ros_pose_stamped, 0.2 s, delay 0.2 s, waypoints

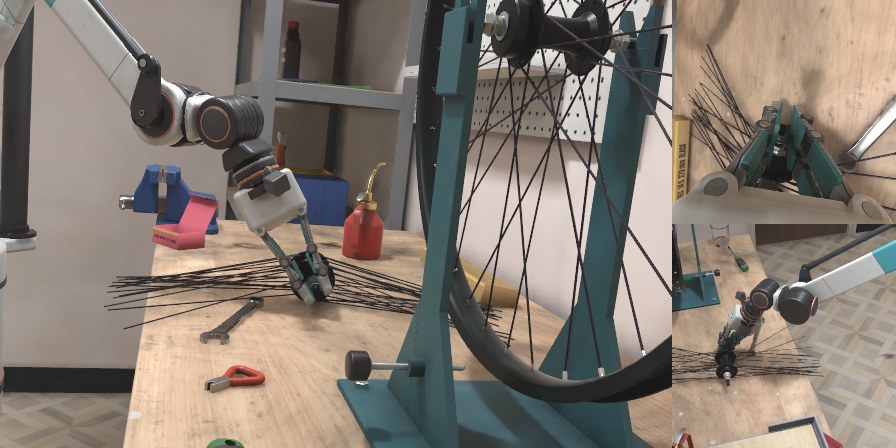R 780 125 41, 52 18 -83, -65 -55 -53, 14. Camera 1302 -673 275, -52 84 -15, 84 54 10
pose: {position: {x: 0.7804, y: 0.1252, z: 0.0408}, orientation: {x: -0.857, y: 0.427, z: -0.204, w: 0.205}}
gripper: {position: 0.0141}

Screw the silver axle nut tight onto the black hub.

pose: {position: {x: 0.7860, y: 0.1303, z: 0.0418}, orientation: {x: -0.901, y: 0.414, z: -0.061, w: -0.114}}
gripper: {position: 0.0001}
